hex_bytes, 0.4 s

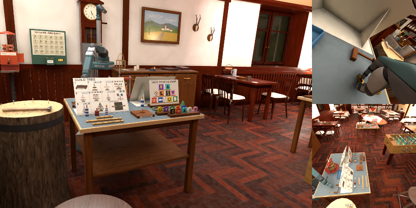R -640 527 1999, 0 100 0, -7 0 -100, 5, tips 15 32 124, 16 60 125, 7 44 72. Base. Camera 1311, 1 25 97, 100 -5 0

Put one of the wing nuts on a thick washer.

8587B25647FD8027F1FFF80680D7FE8008008008018037CE800800800
